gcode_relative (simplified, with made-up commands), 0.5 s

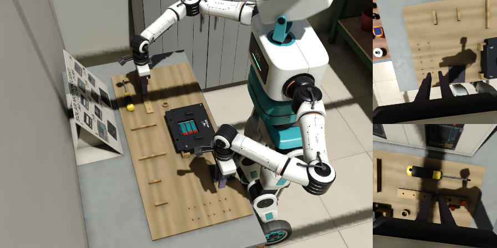R 563 -242 902, 0 0 -100, 8 -100 0, 25. L 368 353 984, 0 0 -100, 7 -100 0, 23. Base. Camera 665 1165 2312, -13 -63 -76, -98 20 0

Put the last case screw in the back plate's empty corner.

T1 G91 G1 X0.3 Y-0.2 Z-2.9 A0.7 B-0.1 C0.0 S7.0
